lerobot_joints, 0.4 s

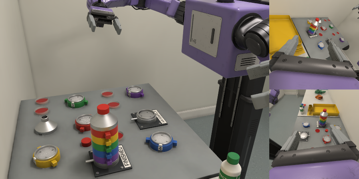R joints 113 66 73 105 143 65 -102, 492 -124 1125, 0 92 -38, 98 7 19, 94. L joints 151 135 79 116 78 117 -68, 331 488 1124, 69 -57 -43, -56 -81 17, 94. Torso joints 730. Base. Camera 708 835 1331, -29 -85 -43, -95 33 0
{"right_j1.pos": 113.0, "right_j2.pos": 66.0, "right_j3.pos": 72.8, "right_j4.pos": 105.2, "right_j5.pos": 143.4, "right_j6.pos": 65.3, "right_j7.pos": -101.6, "right_grip.pos": 100, "left_j1.pos": 151.4, "left_j2.pos": 135.4, "left_j3.pos": 79.2, "left_j4.pos": 115.7, "left_j5.pos": 77.9, "left_j6.pos": 117.1, "left_j7.pos": -67.8, "left_grip.pos": 100, "t1.pos": 730.1, "forward.pos": 0.0, "left.pos": 0.0, "turn_left.pos": 0.0}

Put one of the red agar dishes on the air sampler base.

{"right_j1.pos": 113.4, "right_j2.pos": 66.7, "right_j3.pos": 72.8, "right_j4.pos": 106.2, "right_j5.pos": 143.2, "right_j6.pos": 65.1, "right_j7.pos": -101.2, "right_grip.pos": 100, "left_j1.pos": 151.1, "left_j2.pos": 135.9, "left_j3.pos": 79.9, "left_j4.pos": 116.1, "left_j5.pos": 78.0, "left_j6.pos": 117.7, "left_j7.pos": -68.2, "left_grip.pos": 100, "t1.pos": 730.2, "forward.pos": 45.3, "left.pos": -0.3, "turn_left.pos": -0.9}
